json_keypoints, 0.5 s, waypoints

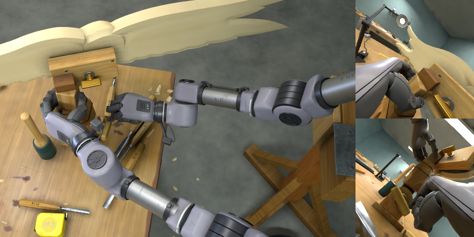R 668 -123 977, 77 16 -62, 56 29 77, 0, tips 21 44 80, 20 45 124, 5 44 75, -11 40 66, -27 38 60. L 725 -52 1177, 36 -90 -26, -93 -36 -3, 44, tips 15 -17 124, 23 -77 125, 5 -74 125, -13 -76 121, -33 -70 109. Base. Camera 328 326 2035, 13 -44 -89, -93 -37 4
{"right": {"points": [575.3, -141.7, 1051.5, 662.1, -125.9, 969.5, 673.4, -120.0, 985.0], "thumb": [20.8, 43.8, 80.3], "index": [20.2, 44.8, 123.6], "middle": [5.0, 43.7, 74.7], "ring": [-11.3, 39.7, 66.5], "little": [-27.0, 37.6, 59.6]}, "left": {"points": [681.8, 55.7, 1208.6, 694.9, -63.4, 1175.8, 754.5, -40.2, 1178.0], "thumb": [14.9, -16.5, 124.0], "index": [23.2, -76.6, 124.9], "middle": [5.0, -74.4, 124.7], "ring": [-13.4, -76.4, 120.9], "little": [-32.9, -70.3, 109.3]}, "base": [0.0, 0.0, 0.000]}

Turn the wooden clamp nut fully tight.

{"right": {"points": [540.4, -160.4, 1080.8, 626.9, -144.7, 998.4, 638.1, -138.7, 1013.8], "thumb": [21.2, 44.6, 81.0], "index": [20.1, 46.1, 123.9], "middle": [5.0, 43.7, 75.2], "ring": [-11.6, 39.3, 67.2], "little": [-26.9, 37.8, 60.0]}, "left": {"points": [681.5, 59.9, 1202.4, 691.2, -61.6, 1176.1, 754.9, -37.9, 1177.5], "thumb": [14.6, -14.1, 123.2], "index": [23.3, -79.1, 125.0], "middle": [5.0, -77.0, 124.9], "ring": [-13.5, -79.4, 121.0], "little": [-33.0, -72.4, 109.2]}, "base": [0.1, -0.2, -0.001]}
